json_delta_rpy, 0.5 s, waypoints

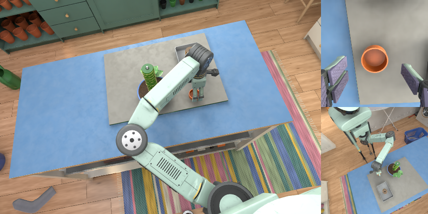R 679 -127 92, 0 0 -100, 96 -27 0, 87. Base. Camera 323 104 899, 39 -6 -92, -38 -92 -10

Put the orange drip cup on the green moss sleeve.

{"arm": {"position": {"x": 0.0, "y": 0.0, "z": -56.0}, "rotation": {"roll": 0.0, "pitch": 0.0, "yaw": -0.1}, "grip": 0.58}, "base": {"forward": -0.5, "left": 0.1, "turn_left": 0.0}}
